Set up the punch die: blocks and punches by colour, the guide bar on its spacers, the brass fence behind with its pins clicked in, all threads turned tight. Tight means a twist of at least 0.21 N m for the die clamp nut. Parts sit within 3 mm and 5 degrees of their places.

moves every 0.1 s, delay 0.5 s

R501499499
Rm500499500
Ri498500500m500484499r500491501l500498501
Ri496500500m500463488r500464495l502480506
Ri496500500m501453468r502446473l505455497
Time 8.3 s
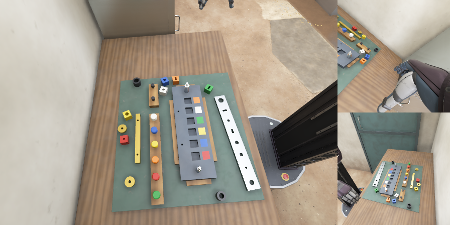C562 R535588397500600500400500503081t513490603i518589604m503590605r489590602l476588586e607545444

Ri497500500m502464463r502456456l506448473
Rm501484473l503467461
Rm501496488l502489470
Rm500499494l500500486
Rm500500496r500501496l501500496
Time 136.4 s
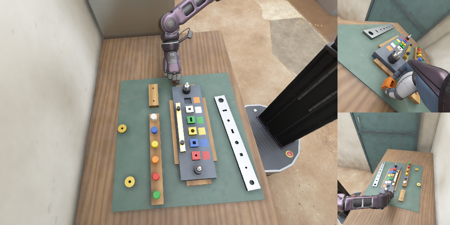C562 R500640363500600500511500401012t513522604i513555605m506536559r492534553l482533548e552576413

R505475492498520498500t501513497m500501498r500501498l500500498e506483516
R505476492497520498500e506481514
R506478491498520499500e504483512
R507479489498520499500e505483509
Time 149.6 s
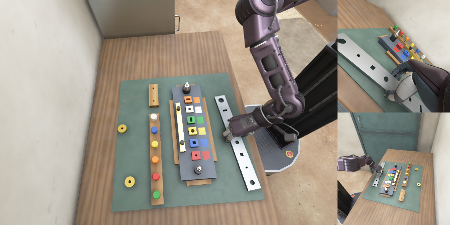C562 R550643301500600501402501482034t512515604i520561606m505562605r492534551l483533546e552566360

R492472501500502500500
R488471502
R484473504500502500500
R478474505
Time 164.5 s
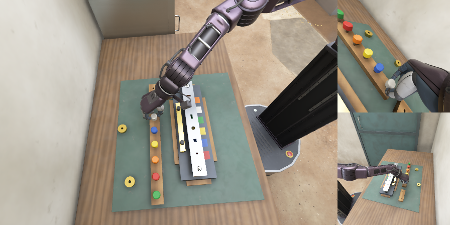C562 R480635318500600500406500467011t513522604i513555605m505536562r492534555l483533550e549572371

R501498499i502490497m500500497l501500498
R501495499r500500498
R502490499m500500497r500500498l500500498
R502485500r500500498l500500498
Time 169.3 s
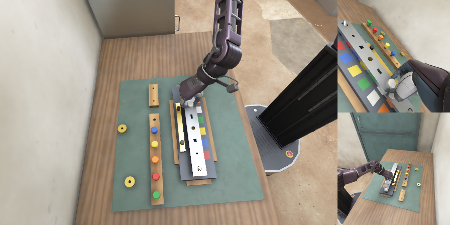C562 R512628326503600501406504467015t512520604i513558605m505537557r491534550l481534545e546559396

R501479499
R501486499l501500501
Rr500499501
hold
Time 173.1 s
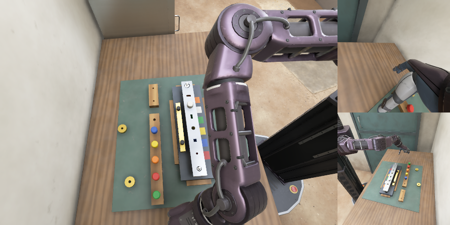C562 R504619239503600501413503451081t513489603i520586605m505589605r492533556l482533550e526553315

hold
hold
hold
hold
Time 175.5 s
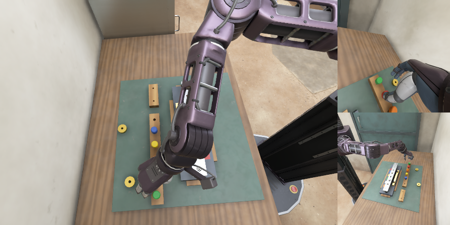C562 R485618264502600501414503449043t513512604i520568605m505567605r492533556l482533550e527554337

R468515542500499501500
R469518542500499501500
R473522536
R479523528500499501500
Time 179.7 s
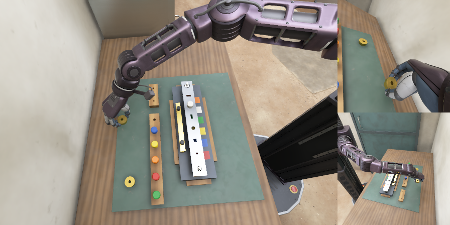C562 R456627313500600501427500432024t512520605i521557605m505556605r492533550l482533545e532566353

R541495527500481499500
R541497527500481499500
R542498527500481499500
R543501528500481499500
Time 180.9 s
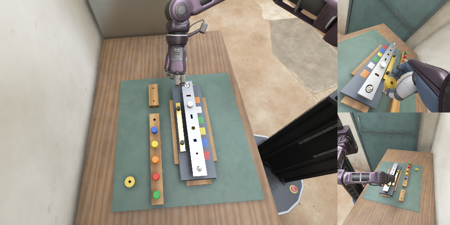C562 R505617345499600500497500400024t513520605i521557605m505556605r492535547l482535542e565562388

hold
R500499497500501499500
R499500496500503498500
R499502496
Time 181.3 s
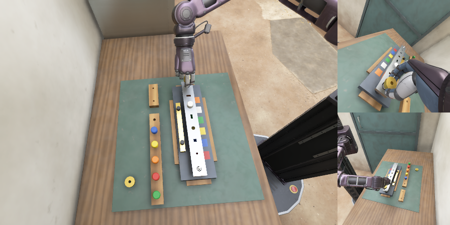C562 R510623348499600500507500400024t513520605i521557605m505556605r492535547l482535542e567562390

R500503498
R500504499
R500505499
R500505499
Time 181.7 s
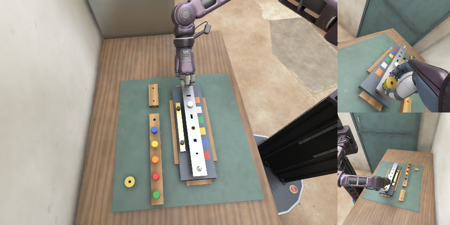C562 R510623348501600500507500400024t513520605i521557605m505556605r492535547l482535542e567562390

R501504499
R501503499
R501502499500504500500
R500501500500523500500
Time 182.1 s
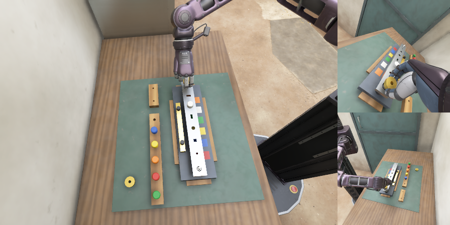C562 R510625348501600500505500400024t513520605i521557605m505556605r492535547l482535542e566562389

R500500500501543500500
R501500501501551501500m500496499r499501499e532497516
R501500501501550501500
R500500501501545501500
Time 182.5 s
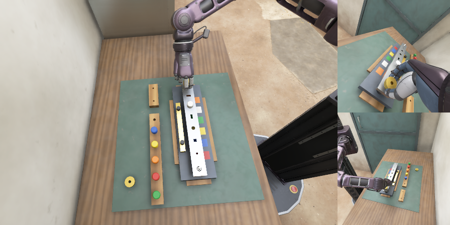C562 R510627348502600500504500400024t513520605i521557605m505556605r492535547l482535542e565562389

R500500500500538500500e503477499
R501500499500534500500
R501500499500531500500t502510498i498493499
R500500499500521501500t501504500i499497500m500498500
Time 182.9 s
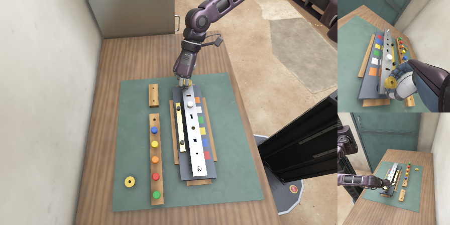C562 R510627348502600501450502413024t512520604i521557605m505556605r491536547l482535542e574560393

R500499499500510501500t501499500i500501500m500501500
R500500499t501497500i501503500m500503500
Rt501496500i500505500m500505500
Rt501489500i500511500m500512500r500500501l500499501
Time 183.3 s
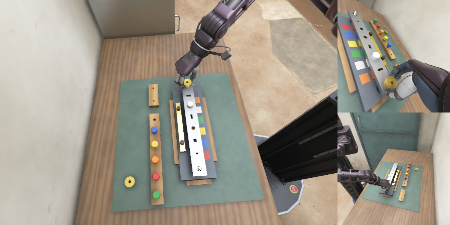C562 R510627348502600501413502450024t512521604i521557605m506556605r491536547l482535542e578553394

Rt500492500m500510500r500498505l500498504
Ri499506500r500499504l500499503
Rr500499506l501499505
hold
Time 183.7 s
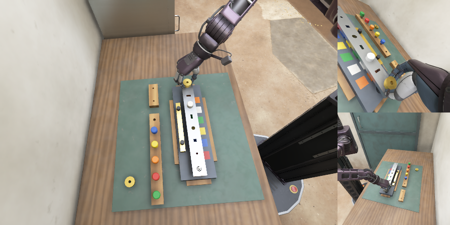C562 R510627348501600500407501463028t513518605i521559606m506558605r491536547l482535542e579554394

Rr500499504
R500499499r500500502l500500501
R501499500l500500501
R505499506500499501500t500501500l500500501
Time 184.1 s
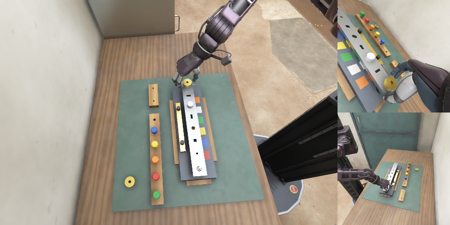C562 R510627348501600500407501463047t513510605i520569606m506569605r491535551l481534545e579554394

R510499513500498501500
R510499515500498501500
R507499515i500499499
R509500513i500495499e512496503
R513500510i500493499
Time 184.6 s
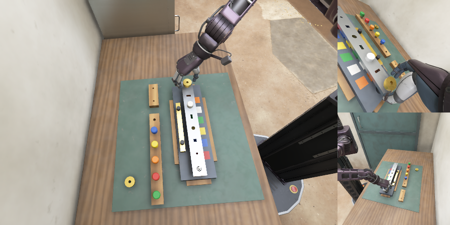C562 R510627348501600500407501463047t513509605i520569606m506569605r491534555l482533549e579554394

R517500505i500491500
R520500498i500491500
R519500491i501493500
R516500487i501498500
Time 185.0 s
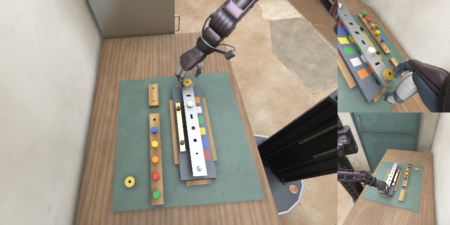C562 R513627354500600500408500461049t513510605i520574606m506569605r491534555l482533549e584550395

R511501483i500502500
R505500481i500503501
R498501479i500503500m500501500
R491502480
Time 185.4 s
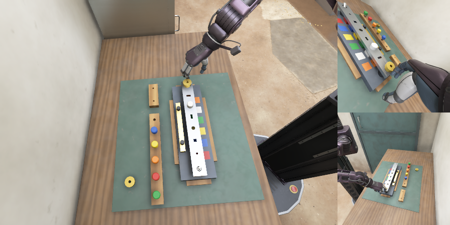C562 R519627357500600500408500461045t513510605i519567605m506569605r491534555l482533549e590549396

R485502484i500501500m501505501
R482502491m501509502
R481503500500500499500m500511502
R482503507m499513502
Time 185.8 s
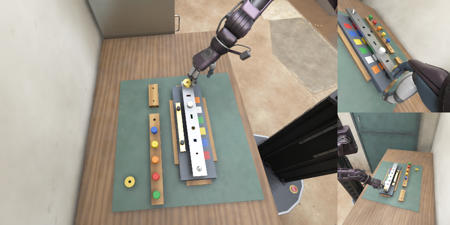C562 R524626351499600500408499461044t513510605i520567605m505567605r491534555l482533549e592552397

R485502512m499511502
R490501513m497503501
R494499511m497499500e501501500
R496498511m499495499e503498501
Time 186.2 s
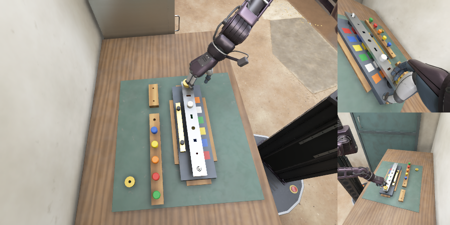C562 R520626345499600500408499460042t513510605i520569605m506561604r491534555l482533549e586555396

R499499513i498496500m500494499e505496501
R502500515i498494500
R508500514i498492500
R513500512i499490500
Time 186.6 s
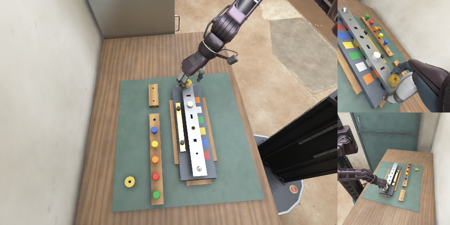C562 R514627349500600499408500460050t513510605i521571606m506575606r491534555l482533549e583554395

R518500506
R520500499i500490499
R519500492i501495499
R516500488i501502500
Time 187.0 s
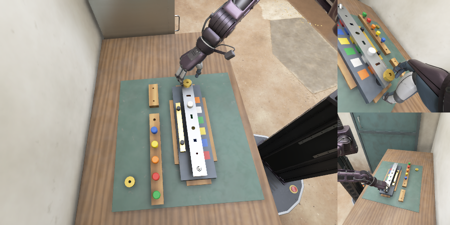C562 R513627354500600500408500460049t513510605i520574605m505570605r491534555l482533549e585553396

R510500483i501505501
R505500480
R498501479
R491502481
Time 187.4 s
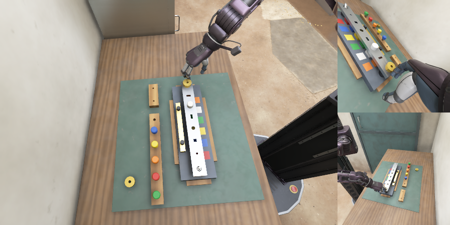C562 R519627357500600500408500461044t513510605i519565605m505569605r491534555l482533549e590551397

R485502485
R481502491m501508502
R481502499m500511502
R482503507m499513503e492504498
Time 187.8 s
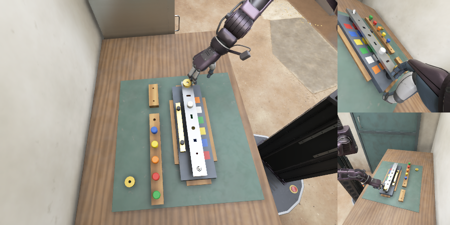C562 R524627351500600500408500461045t513510605i520568606m505567605r491534555l482533549e592553397

R485502512m499512502e496501499
R489501513m498504500
R494499511m498499500
R496499511m499495499
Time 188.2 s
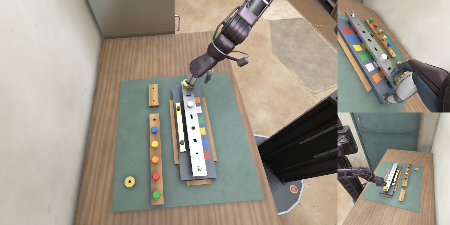C562 R520626345500600500408500460041t513510605i520568606m506560603r491534555l482533549e586555396

R499500513m499494499
R502500516i498495499
R508500515i498493499
R513500511i498491499
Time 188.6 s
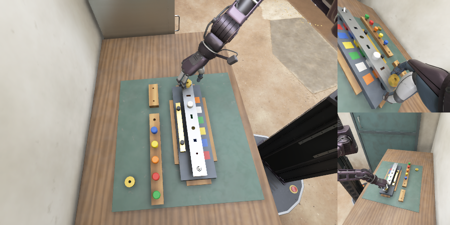C562 R514627349500600499408500460050t513510605i521570606m506575606r491534555l482533549e583556396

R518499505i499490500
R520499499i500491500
R519499492i501495500
R515500488i501502500
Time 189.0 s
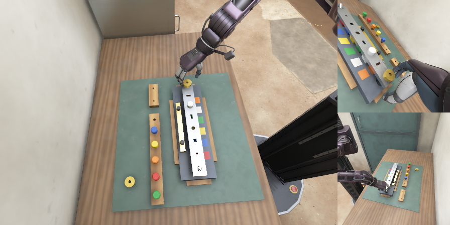C562 R513627354500600500408500460049t513510605i521575605m505570605r491534555l482533549e585554396

R510501483i501504501
R505501481
R498501479m501501500
R491501479i500501500e484512498
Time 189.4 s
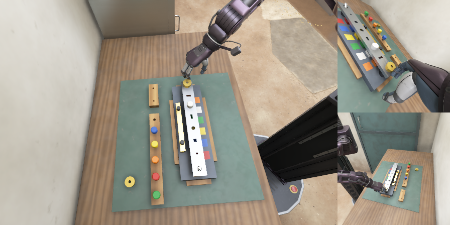C562 R519627357500600500408500461045t513510605i519565605m505569605r491534555l482533549e591552397

R485502485m501505501
R482502492m501508502
R481502500m501511503
R481503506m500513503
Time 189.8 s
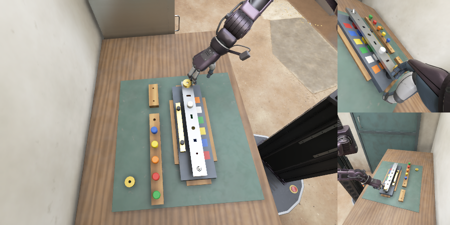C562 R524627352500600500408499461044t513510605i520568606m504567605r491534555l482533549e593554397

R485503512m498512502
R490501513
R496499507m497500500
Rm499496500
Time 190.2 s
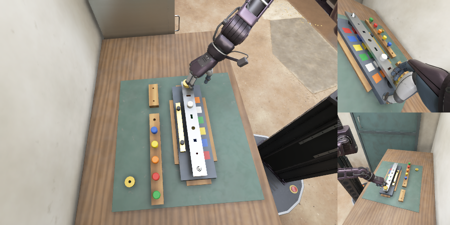C562 R520627345500600500408499460042t513510605i520569606m506561603r491534555l482533549e587557397

R500499500i499496500m500494499
hold
Ri499495500m500496499
R500500502i499495499m500496499
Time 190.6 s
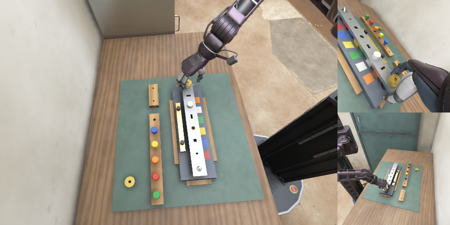C562 R514628349500600499408500460050t513510605i520571606m506575606r491534555l482533549e584556396

R499499507m500496499
R499499511i498495499m500496499
R501499515i498493500
R505499515m500500501
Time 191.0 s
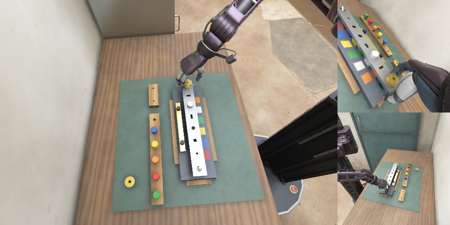C562 R513627349500600500408500460049t513510605i521571606m505572606r491534555l482533549e584556396

R511500513i499490500m500501501
R515500508i500489500
R519500503i500490499
R519499496i501494499e515501503
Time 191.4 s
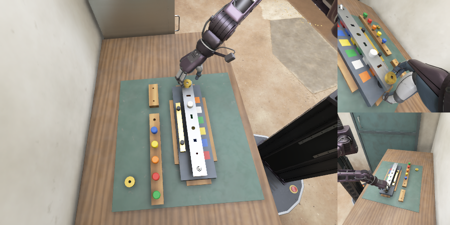C562 R513627351500600500408500460048t513510605i521573605m505568605r491534555l482533549e584555396

R517500491i501502500
R513500487i501506501
R509500483
R503500480
